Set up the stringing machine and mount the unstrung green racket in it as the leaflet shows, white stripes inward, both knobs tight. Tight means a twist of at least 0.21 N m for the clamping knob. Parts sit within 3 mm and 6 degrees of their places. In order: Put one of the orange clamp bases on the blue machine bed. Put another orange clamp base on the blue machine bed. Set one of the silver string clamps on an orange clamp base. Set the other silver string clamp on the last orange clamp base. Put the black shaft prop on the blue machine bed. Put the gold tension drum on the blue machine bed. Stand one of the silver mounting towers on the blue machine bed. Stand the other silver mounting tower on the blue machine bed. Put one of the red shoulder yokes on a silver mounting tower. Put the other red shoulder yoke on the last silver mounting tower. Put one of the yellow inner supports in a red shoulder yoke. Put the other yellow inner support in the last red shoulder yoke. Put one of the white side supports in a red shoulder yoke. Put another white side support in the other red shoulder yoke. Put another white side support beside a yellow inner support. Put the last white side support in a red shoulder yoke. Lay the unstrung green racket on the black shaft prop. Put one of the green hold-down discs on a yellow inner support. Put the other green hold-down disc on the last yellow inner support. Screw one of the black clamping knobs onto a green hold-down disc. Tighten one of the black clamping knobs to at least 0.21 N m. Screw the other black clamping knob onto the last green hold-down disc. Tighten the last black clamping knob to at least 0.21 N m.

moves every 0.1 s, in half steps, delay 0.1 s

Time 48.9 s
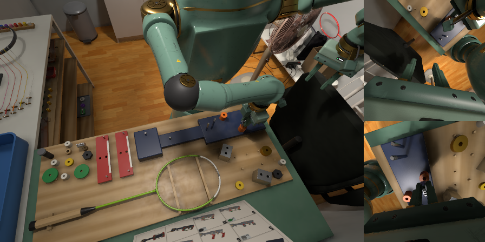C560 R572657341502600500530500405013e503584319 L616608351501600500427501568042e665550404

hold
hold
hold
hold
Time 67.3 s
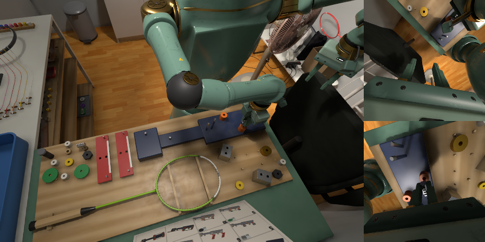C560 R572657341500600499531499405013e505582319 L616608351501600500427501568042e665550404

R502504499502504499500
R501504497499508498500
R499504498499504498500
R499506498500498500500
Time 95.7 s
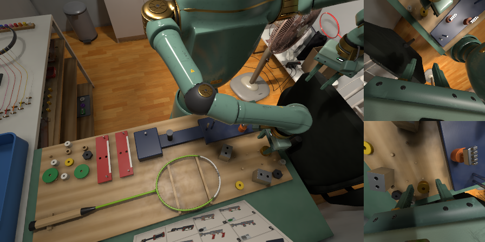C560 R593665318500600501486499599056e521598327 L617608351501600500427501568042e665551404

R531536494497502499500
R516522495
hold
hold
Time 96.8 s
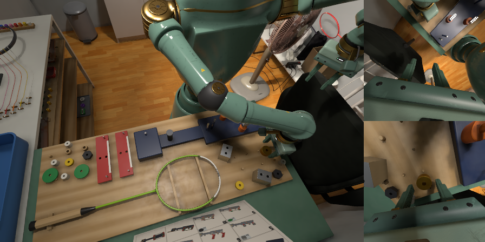C560 R597670317501600500487500599056e526601331 L617608351501600500427501568042e665551404

R500510500
R500512500
R500510500
R500510500500502500500
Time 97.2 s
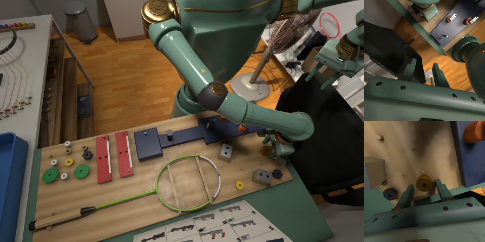C560 R597672317501600500487500599056e527603332 L617608351501600500427501568042e665551404

R500510500
R500512500
R500512500
R500510500
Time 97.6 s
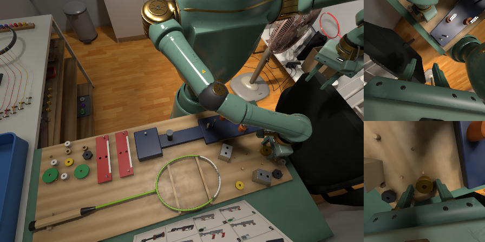C560 R597675317501600500487500599056e528604333 L617608351501600500427501568042e665551404

R500508500
hold
hold
R498500501500500500460
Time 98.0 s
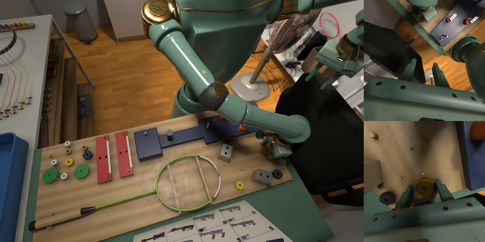C560 R597676317501600500487500599056e528605333 L617608351501600500427501568042e665551404

R498500501500500500460
R498500501500500500460
R500498500500500500490
R500498500500500500490
R501498502500500500490
hold
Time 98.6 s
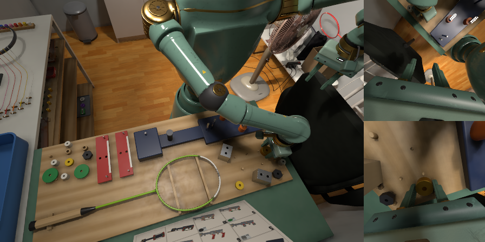C560 R597676317501600501488500599041e528605334 L617608351501600500427501568042e665551404

hold
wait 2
R494476501
R481454504
R446442506
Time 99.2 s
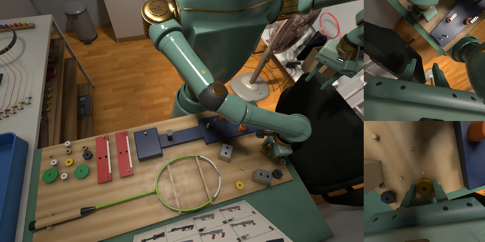C560 R596672317501600500488500599041e525602331 L617608351501600500427501568042e665551404

R409444511
R382454512
R370464515
R367472517
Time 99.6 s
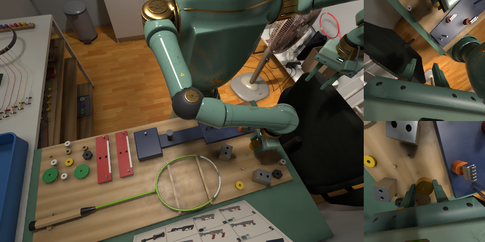C560 R574662319502600499487501599041e501597319 L616608351501600500427501568042e665551404

R366476515
R364480516
R364480516
R364482516
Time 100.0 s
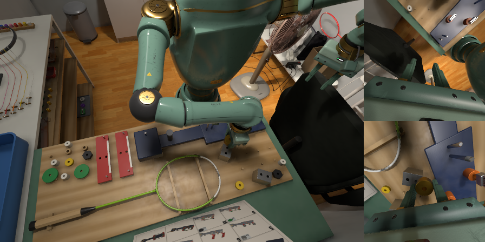C560 R546658321502600499487501599041e473593317 L616608351501600500427501568042e665551404

R364482516e372476530
R364480516e373474543
R366480515e372474558
R365484518e375478572
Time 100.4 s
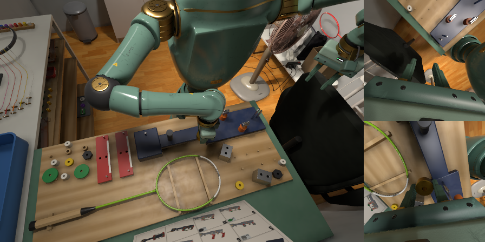C560 R519654324501600499487501599041e446589326 L616608351501600500427501568042e665551404

R365486518
R364488516
R364492516
R364504516
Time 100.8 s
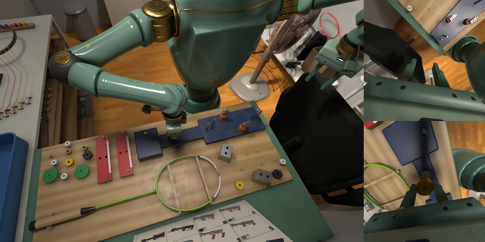C560 R491652326501600499487501599041e421586347 L616608351501600500427501568042e665551404

R373516515
R403532512
R438540508
R465532504
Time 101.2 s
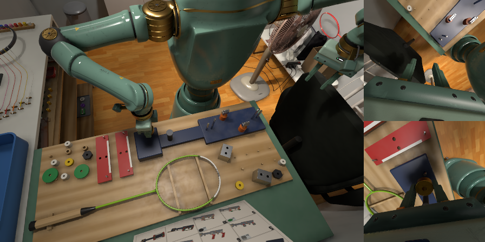C560 R471657328501600500487500599041e410587366 L616608351501600500427501568042e665551404

R483516503
R494504501
hold
hold
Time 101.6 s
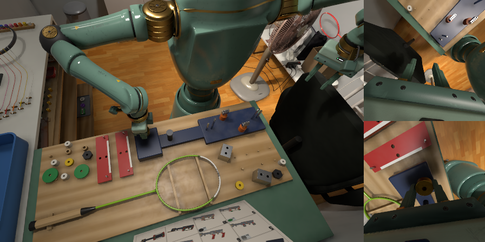C560 R469660328500600500487500599041e409587368 L616608351501600500427501568042e665551404

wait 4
R501502502
R501506502501500497500
R504510502
R501510502
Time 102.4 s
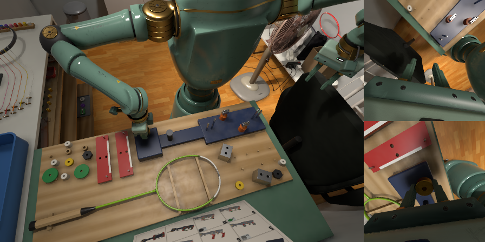C560 R469661329502600500487500599041e409587368 L616608351501600500427501568042e665551404

R501510502
R500510500
R500510500
R500510500
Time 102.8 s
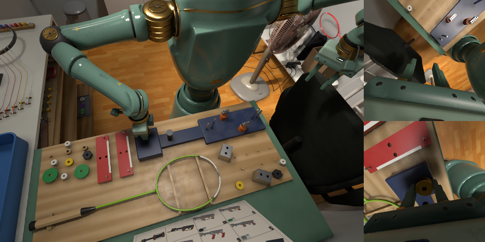C560 R469663329502600500487500599041e410587367 L616608351501600500427501568042e665551404

R500512500
R500512500
R500510500
hold
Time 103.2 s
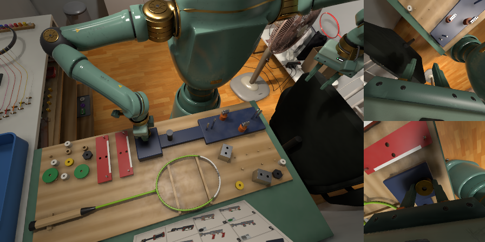C560 R469666329502600500487500599041e410587366 L616608351501600500427501568042e665551404

hold
R500500500
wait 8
R500500500500500500515
R500500500500500500512
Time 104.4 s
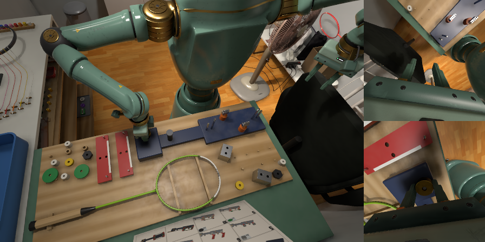C560 R469666329502600500487500599056e410587366 L616608351501600500427501568042e665551404

hold
hold
R501492502 L497498495
R498472501 L488492479500498500500
R494450497 L476494458500496500500
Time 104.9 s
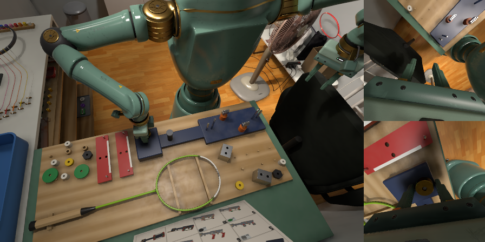C560 R469665329501600500487500599053e410587367 L616608350501600500427501568042e664550402

R474432487 L464512433500492500500
R454428476 L457534417500488500500
R439434466 L454546409498484501500
R429442460 L452548408498482501526
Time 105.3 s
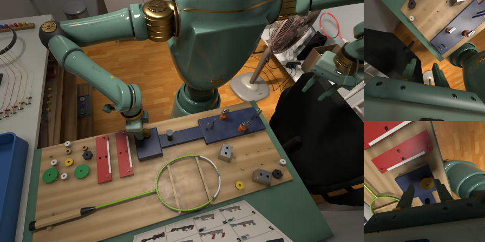C560 R462651325501600500487500599053e407585374 L609611336501600501422500563042e655550386

R423448459 L453548410497482499500
R420452456 L453550410497482499500
R418456457 L454554409498482501500
R418458457 L455556410498482501500
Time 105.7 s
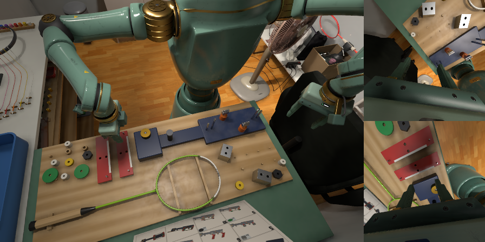C560 R447641316501600500487500599053e407584377 L599622317501600501415500553068e641556369

R418462457499500503500 L457562414496482500500
R424472461 L458566418496482500500
R441490469 L461574423497482499500
R462504478 L466582432497482499500
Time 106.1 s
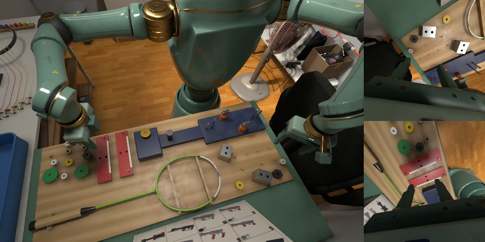C560 R431634307501600500487500599053e407583376 L590635299501600501409500541068e626568357

R480506489 L472592443497484499500
R491504496 L479594455497486502500
L486586471496490500500e454562487
L494568485497492499500e466544494
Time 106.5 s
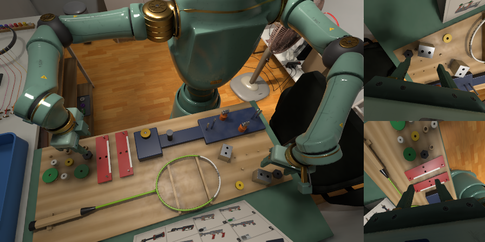C560 R427635304500600500487500599053e407583375 L585654288500600501405500531068e612583351

L498542492
L501522497
hold
hold
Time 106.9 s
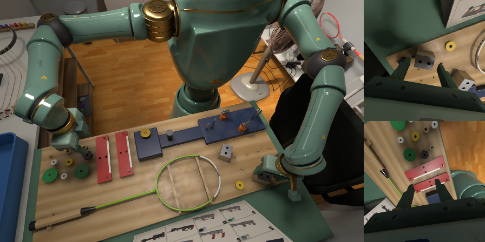C560 R427635304500600500487500599053e407583375 L584662286501600501404500529068e609587351

hold
hold
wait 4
L499520503
L499542505
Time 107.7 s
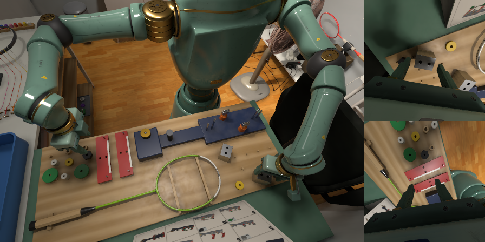C560 R427635304500600500487500599053e407583375 L585662286501600500404501528068e609588351

L499548505498498501500
L501536502
L500518500
L498506501
